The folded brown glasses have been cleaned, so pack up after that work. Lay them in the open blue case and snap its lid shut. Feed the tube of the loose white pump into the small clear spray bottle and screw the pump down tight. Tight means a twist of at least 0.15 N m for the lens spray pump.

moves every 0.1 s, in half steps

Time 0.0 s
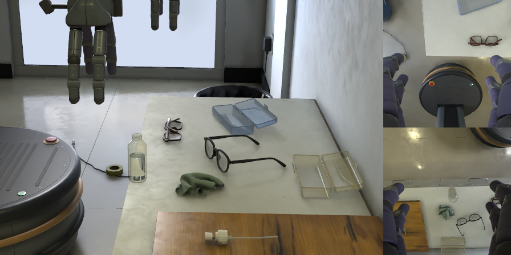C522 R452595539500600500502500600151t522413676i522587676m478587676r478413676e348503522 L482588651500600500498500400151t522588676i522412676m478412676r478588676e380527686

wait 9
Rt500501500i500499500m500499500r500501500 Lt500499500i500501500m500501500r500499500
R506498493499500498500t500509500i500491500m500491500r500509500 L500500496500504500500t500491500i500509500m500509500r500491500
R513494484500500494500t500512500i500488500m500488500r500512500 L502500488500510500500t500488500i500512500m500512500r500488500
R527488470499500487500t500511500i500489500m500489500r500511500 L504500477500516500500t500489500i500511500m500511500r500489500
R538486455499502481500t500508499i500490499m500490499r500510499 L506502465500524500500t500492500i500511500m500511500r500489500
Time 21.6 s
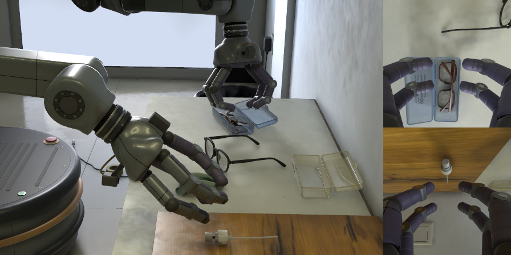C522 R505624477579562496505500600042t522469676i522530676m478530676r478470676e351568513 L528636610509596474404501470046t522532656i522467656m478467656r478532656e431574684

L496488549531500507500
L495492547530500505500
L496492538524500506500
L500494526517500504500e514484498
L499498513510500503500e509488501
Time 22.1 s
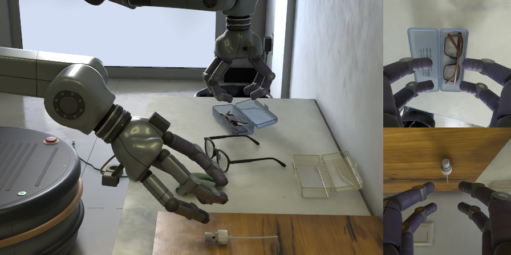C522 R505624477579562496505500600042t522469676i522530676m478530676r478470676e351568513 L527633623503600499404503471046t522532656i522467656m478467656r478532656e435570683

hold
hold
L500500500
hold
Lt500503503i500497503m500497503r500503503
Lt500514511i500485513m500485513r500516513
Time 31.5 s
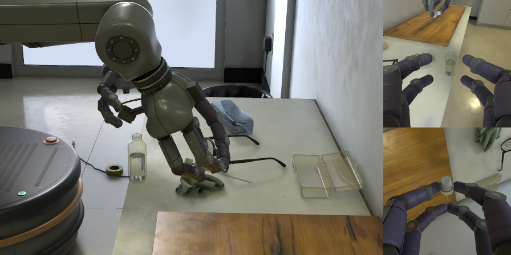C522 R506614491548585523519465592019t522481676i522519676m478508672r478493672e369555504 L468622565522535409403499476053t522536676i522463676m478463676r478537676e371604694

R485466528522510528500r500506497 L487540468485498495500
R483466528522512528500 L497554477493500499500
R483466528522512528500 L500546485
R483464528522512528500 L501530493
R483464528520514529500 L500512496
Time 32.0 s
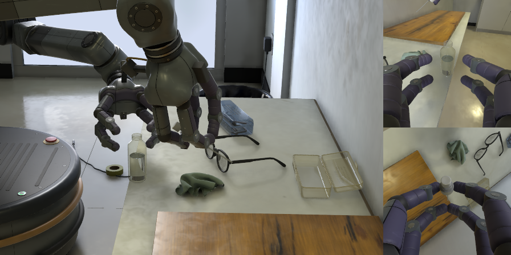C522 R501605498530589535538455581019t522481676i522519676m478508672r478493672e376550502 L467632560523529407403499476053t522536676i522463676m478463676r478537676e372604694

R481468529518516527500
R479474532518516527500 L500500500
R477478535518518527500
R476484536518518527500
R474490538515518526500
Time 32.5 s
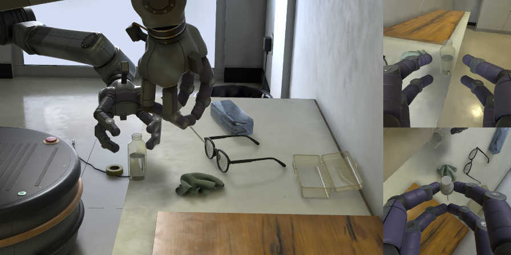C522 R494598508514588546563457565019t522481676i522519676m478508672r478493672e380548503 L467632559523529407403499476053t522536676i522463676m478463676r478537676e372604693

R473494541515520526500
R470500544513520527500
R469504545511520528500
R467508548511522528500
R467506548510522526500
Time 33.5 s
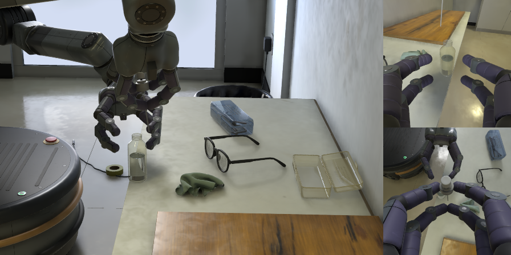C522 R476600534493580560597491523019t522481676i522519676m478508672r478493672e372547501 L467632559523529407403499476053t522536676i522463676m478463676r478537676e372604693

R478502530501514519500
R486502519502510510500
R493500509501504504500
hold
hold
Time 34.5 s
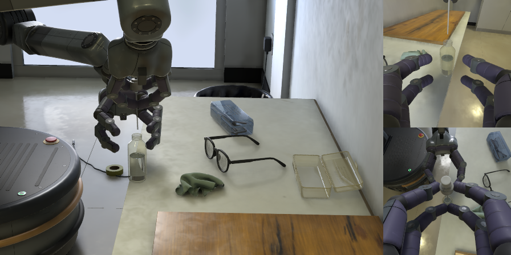C522 R472602540489575565599500516019t522481676i522519676m478508672r478493672e370548501 L467632560523529407403499476053t522536676i522463676m478463676r478537676e372604693

R496518506507500501500
R498520501
R500526500
R502536499
R502546499
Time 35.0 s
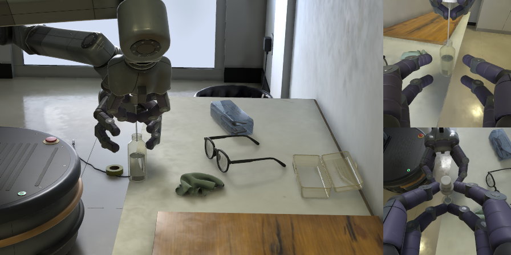C522 R471610540489573567599500516019t522481676i522519676m478508672r478493672e371552503 L467632560523529407403499476053t522536676i522463676m478463676r478537676e372604693

R501552497
R501552497
R501548497
R501534497500500500500
R499522498
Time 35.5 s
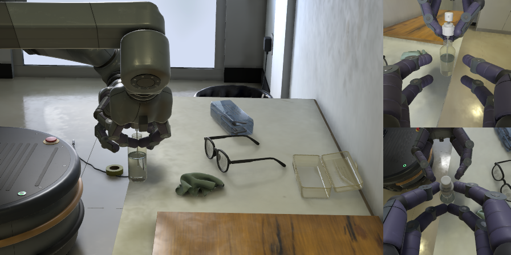C522 R472622540489573567599501516019t522481676i522519676m478508672r478493672e372557506 L467632559523529407403499476053t522536676i522463676m478463676r478537676e372604693

R499510498
hold
hold
R500502500
R500504500
R501508502
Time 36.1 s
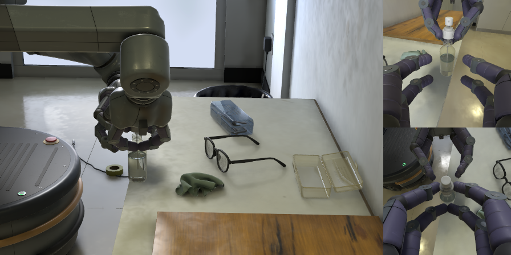C522 R472624539489573567599501516019t522481676i522519676m478508672r478493672e372558506 L467632559523529407403499476053t522536676i522463676m478463676r478537676e372604693

R501510502
R501512502
R500510500
R500508500
R500506500
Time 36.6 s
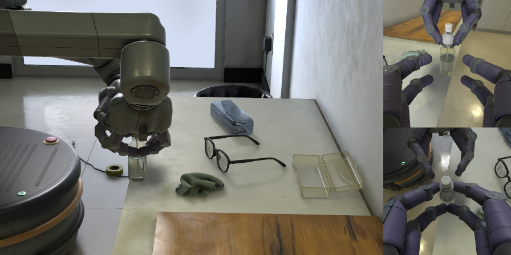C522 R472627540489573567599501516019t522481676i522519676m478508672r478493672e373559507 L467632560523529407403499476053t522536676i522463676m478463676r478537676e372604693

hold
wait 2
R500500500t500506498i500491497m500497499r500503499
R500502500t500499500i500499500m500499500r500501500
R500504500t500499500i500501500m500502500r500499500
R500504500t500498500i500503500m500503500r500497500
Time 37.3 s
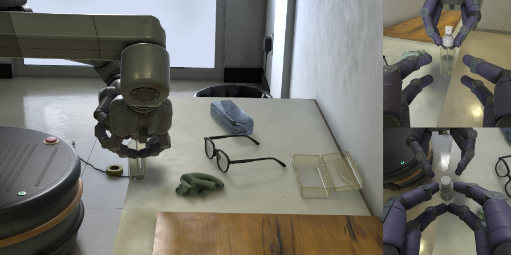C522 R472627540489573567599501516021t522479676i522520676m478508672r478492672e373560507 L467632560523529407403499476053t522536676i522463676m478463676r478537676e372604693

Rt500497500i500504500m500504500r500496500
R501500502497498499500t500492500i500508500m500512502r500487502
R503498501491486499500m500515503r500485503
R507496501486472497500t500496500m500514503r500486503
R512492504477456492500m500509502r500491502
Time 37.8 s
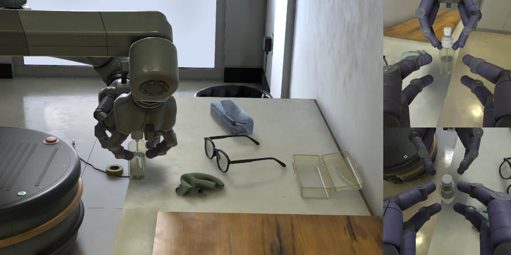C522 R472628540483577561596500526038t522471676i522528676m478523675r478477675e377560508 L467632560523529407403500476053t522536676i522463676m478463676r478537676e372604693

R513490506471446486500m500505501r500495501 L500500500
R512490508469440482500 L501506493
R511490511470438480500r500498500 L503512481
R510490513473438476500 L507520469
R508492514476440473500 L509526464
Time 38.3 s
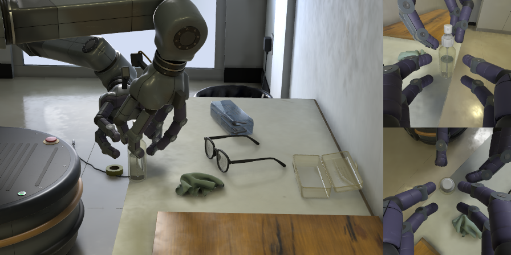C522 R475626540474593524567499575038t522471676i522529676m478528676r478472676e385559509 L468635555523529407403499476053t522536676i522463676m478463676r478537676e375603690

R505492513479440470500 L507520465
R501492513483440468500 L505514470
R499492513488446470500 L507508474e518496486
R497494510494456474500 L506506478e524496495
R498496505498470484500 L505504485e520496501
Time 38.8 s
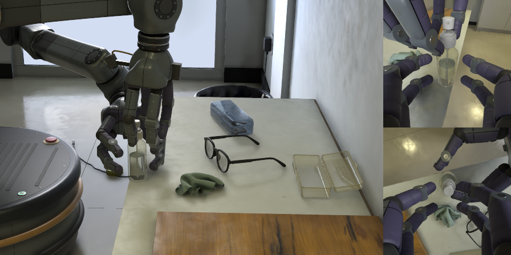C522 R477624543495600501519500598038t522471676i522529676m478528676r478471676e379551503 L470639547523529407403500476053t522536676i522463676m478463676r478537676e381602685

R499498503498484490500 L501502491e514496503
R501500502500492494500 L500502496e508498503
Le503500503
hold
hold
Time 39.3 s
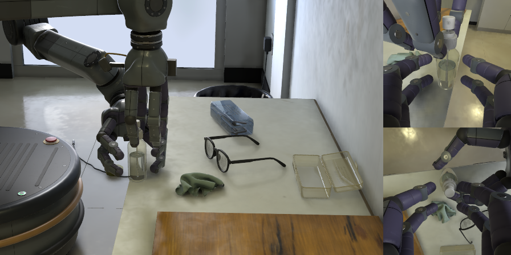C522 R477624543500600500511500599038t522471676i522529676m478528676r478471676e377548502 L470640546523529407403500476053t522536676i522463676m478463676r478537676e383602686

hold
hold
hold
hold
hold
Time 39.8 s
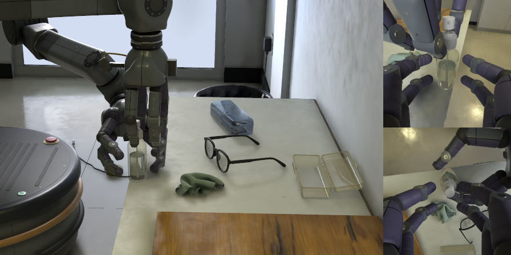C522 R477624543500600500511500599038t522471676i522529676m478528676r478471676e377548502 L470640546523529407403499476053t522536676i522463676m478463676r478537676e383602686

hold
hold
hold
hold
hold
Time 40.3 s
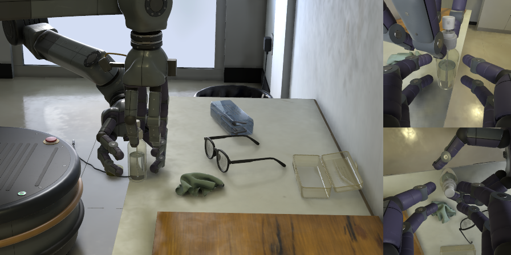C522 R477624543500600500511500599038t522471676i522529676m478528676r478471676e377548502 L470640546523529407403499476053t522536676i522463676m478463676r478537676e383602686

hold
hold
hold
hold
hold
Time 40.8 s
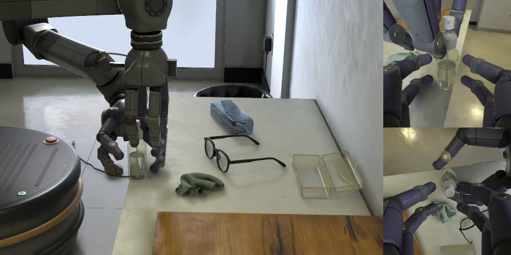C522 R477624543500600500511500599038t522471676i522529676m478528676r478471676e377548502 L470640546523529407403499476053t522536676i522463676m478463676r478537676e383602686

hold
hold
hold
hold
hold
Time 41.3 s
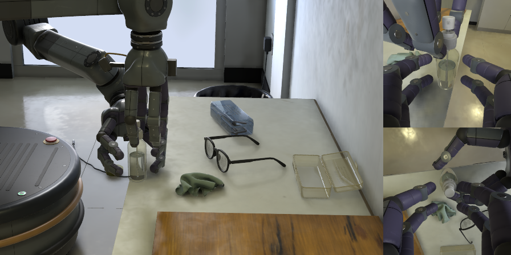C522 R477624543500600500511500599038t522471676i522529676m478528676r478471676e377548502 L470640546523529407403499476053t522536676i522463676m478463676r478537676e383602686

hold
hold
hold
hold
hold
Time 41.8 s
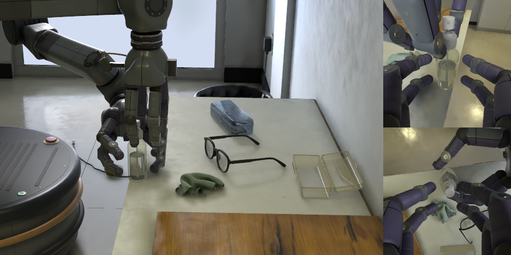C522 R477624543500600500511500599038t522471676i522529676m478528676r478471676e377548502 L470640546523529407403499476053t522536676i522463676m478463676r478537676e383602686

hold
hold
hold
hold
hold
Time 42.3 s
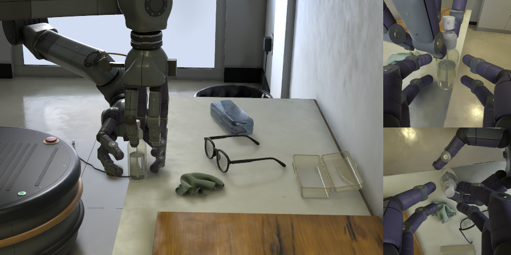C522 R477624543500600500511500599038t522471676i522529676m478528676r478471676e377548502 L470640546523529407403499476053t522536676i522463676m478463676r478537676e383602686

hold
hold
hold
hold
hold
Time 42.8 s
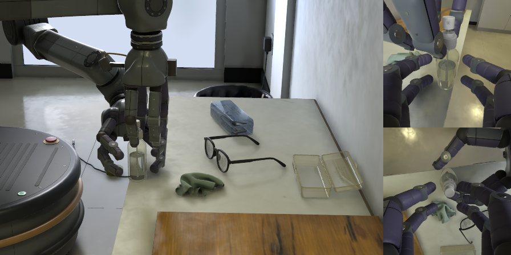C522 R477624543500600500511500599038t522471676i522529676m478528676r478471676e377548502 L470640546523529407403499476053t522536676i522463676m478463676r478537676e383602686

hold
hold
hold
hold
hold
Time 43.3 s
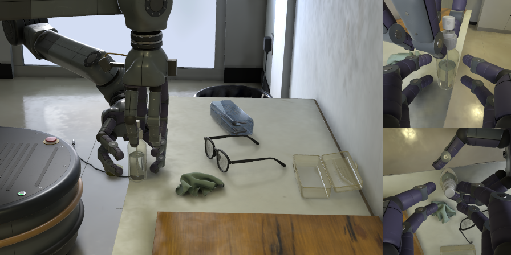C522 R477624543500600500511500599038t522471676i522529676m478528676r478471676e377548502 L470640546523529407403499476053t522536676i522463676m478463676r478537676e383602686

hold
hold
hold
hold
hold
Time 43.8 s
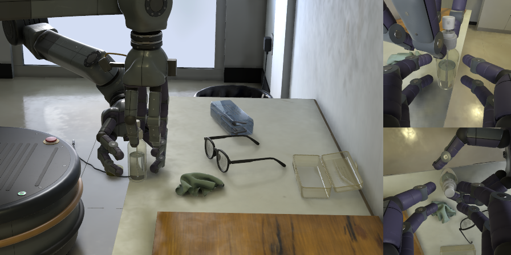C522 R477624543500600500511500599038t522471676i522529676m478528676r478471676e377548502 L470640546523529407403499476053t522536676i522463676m478463676r478537676e383602686

hold
hold
hold
hold
hold
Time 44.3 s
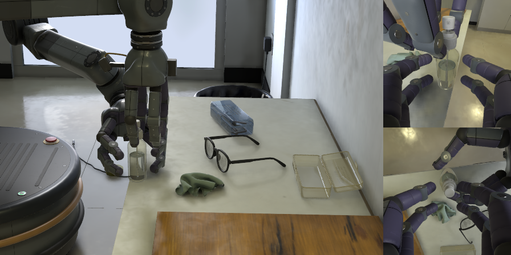C522 R477624543500600500511500599038t522471676i522529676m478528676r478471676e377548502 L470640546523529407403499476053t522536676i522463676m478463676r478537676e383602686

hold
hold
hold
hold
hold
